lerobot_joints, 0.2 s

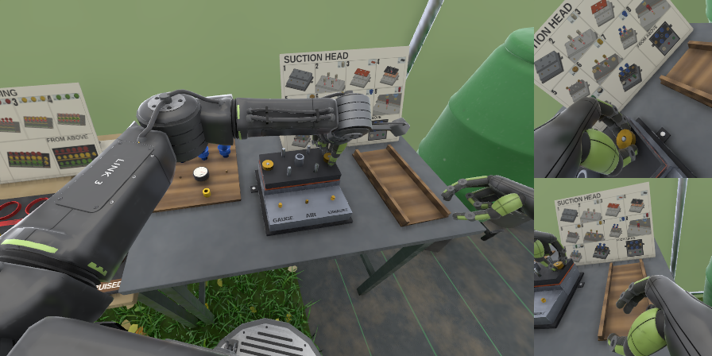R joints 2 61 12 98 -77 66 -170, 445 -351 105, -4 72 -70, 100 8 2, 37, tips 15 21 124, 23 73 125, 7 73 125, -10 40 66, -21 39 59. L joints 90 2 -91 78 53 -84 83, 553 -76 100, 0 1 -100, -100 -8 0, 19, tips 20 -34 124, 23 -69 125, 6 -67 124, -10 -40 59, -21 -39 53. Torso joints 368. Base. Head 10 49. Camera 99 12 514, 65 12 -75, 18 -98 0
{"right_j1.pos": 2.0, "right_j2.pos": 61.1, "right_j3.pos": 11.7, "right_j4.pos": 98.4, "right_j5.pos": -76.6, "right_j6.pos": 65.8, "right_j7.pos": -170.4, "right_grip.pos": 38, "right_thumb_x.pos": 14.9, "right_thumb_y.pos": 20.8, "right_thumb_z.pos": 124.4, "right_index_x.pos": 23.3, "right_index_y.pos": 72.7, "right_index_z.pos": 125.2, "right_middle_x.pos": 6.6, "right_middle_y.pos": 72.6, "right_middle_z.pos": 125.3, "right_ring_x.pos": -9.8, "right_ring_y.pos": 40.2, "right_ring_z.pos": 65.9, "right_little_x.pos": -21.0, "right_little_y.pos": 39.1, "right_little_z.pos": 59.1, "left_j1.pos": 89.6, "left_j2.pos": 2.0, "left_j3.pos": -91.1, "left_j4.pos": 78.2, "left_j5.pos": 53.2, "left_j6.pos": -83.9, "left_j7.pos": 83.0, "left_grip.pos": 20, "left_thumb_x.pos": 20.4, "left_thumb_y.pos": -33.7, "left_thumb_z.pos": 123.7, "left_index_x.pos": 23.3, "left_index_y.pos": -68.8, "left_index_z.pos": 124.8, "left_middle_x.pos": 6.2, "left_middle_y.pos": -67.2, "left_middle_z.pos": 124.3, "left_ring_x.pos": -9.8, "left_ring_y.pos": -40.4, "left_ring_z.pos": 58.5, "left_little_x.pos": -20.8, "left_little_y.pos": -39.1, "left_little_z.pos": 53.0, "t1.pos": 367.8, "forward.pos": 0.0, "left.pos": 0.0, "turn_left.pos": 0.0, "pan.pos": 10.3, "tilt.pos": 48.9}

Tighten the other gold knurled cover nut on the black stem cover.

{"right_j1.pos": 1.9, "right_j2.pos": 61.0, "right_j3.pos": 11.8, "right_j4.pos": 98.4, "right_j5.pos": -76.6, "right_j6.pos": 65.8, "right_j7.pos": -170.5, "right_grip.pos": 39, "right_thumb_x.pos": 15.0, "right_thumb_y.pos": 20.9, "right_thumb_z.pos": 124.4, "right_index_x.pos": 23.3, "right_index_y.pos": 72.7, "right_index_z.pos": 125.2, "right_middle_x.pos": 6.6, "right_middle_y.pos": 72.6, "right_middle_z.pos": 125.3, "right_ring_x.pos": -9.8, "right_ring_y.pos": 40.1, "right_ring_z.pos": 65.9, "right_little_x.pos": -21.5, "right_little_y.pos": 39.2, "right_little_z.pos": 58.6, "left_j1.pos": 89.5, "left_j2.pos": 3.5, "left_j3.pos": -90.8, "left_j4.pos": 79.7, "left_j5.pos": 53.3, "left_j6.pos": -81.0, "left_j7.pos": 78.8, "left_grip.pos": 4, "left_thumb_x.pos": 18.1, "left_thumb_y.pos": -68.5, "left_thumb_z.pos": 106.7, "left_index_x.pos": 21.6, "left_index_y.pos": -52.0, "left_index_z.pos": 119.6, "left_middle_x.pos": 5.7, "left_middle_y.pos": -52.3, "left_middle_z.pos": 117.9, "left_ring_x.pos": -10.2, "left_ring_y.pos": -40.9, "left_ring_z.pos": 56.9, "left_little_x.pos": -20.7, "left_little_y.pos": -40.2, "left_little_z.pos": 51.7, "t1.pos": 367.8, "forward.pos": 0.0, "left.pos": -0.1, "turn_left.pos": 0.0, "pan.pos": 10.3, "tilt.pos": 48.9}
